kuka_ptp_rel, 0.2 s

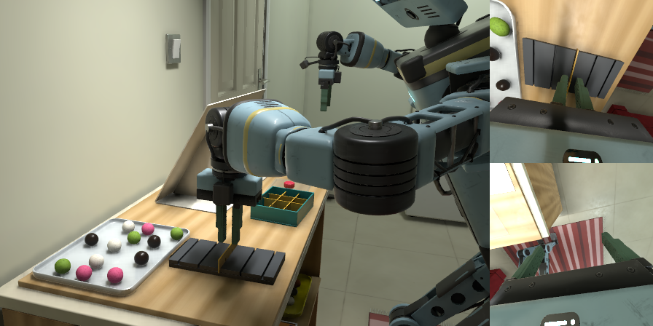R joints 148 83 -102 112 -81 105 -150, 401 -459 215, -1 -1 -100, 0 -100 1, 110. L joints 106 62 -80 106 84 -90 -47, 489 341 70, 0 0 -100, -100 2 0, 16. Torso joints 386. Base. Camera 261 1066 423, 26 -93 -27, -96 -27 2

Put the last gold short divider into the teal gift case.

L: PTP_REL {A1 -0.94, A2 -0.05, A3 -0.29, A4 -0.19, A5 -0.74, A6 0.97, A7 -0.10}
